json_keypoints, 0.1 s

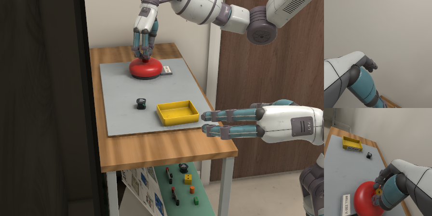R 612 -464 91, 1 1 -100, 69 72 2, 18, tips 22 38 153, 34 74 153, 8 78 154. L 627 240 243, 38 -86 -33, -92 -35 -16, 119, tips 21 13 152, 30 -130 154, 6 -130 154. Base. Camera 992 883 684, -27 -82 -51, -95 31 0
{"right": {"points": [610.3, -465.0, 210.6, 599.0, -477.4, 90.3, 625.1, -450.3, 90.9], "thumb": [22.5, 37.7, 153.0], "index": [33.6, 73.8, 153.0], "middle": [8.2, 77.7, 153.7]}, "left": {"points": [581.2, 343.3, 282.5, 562.6, 215.6, 231.7, 691.1, 263.8, 254.0], "thumb": [21.4, 13.5, 151.9], "index": [29.9, -129.6, 153.6], "middle": [5.8, -130.1, 154.5]}, "base": [0.0, 0.0, 0.000]}

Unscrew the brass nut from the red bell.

{"right": {"points": [611.8, -464.5, 209.5, 596.8, -473.3, 89.2, 629.9, -454.3, 89.8], "thumb": [22.5, 38.2, 152.0], "index": [33.6, 76.3, 153.0], "middle": [8.2, 79.6, 153.7]}, "left": {"points": [581.4, 343.6, 282.1, 562.8, 215.9, 231.4, 691.3, 264.0, 253.6]}, "base": [0.0, 0.1, 0.000]}
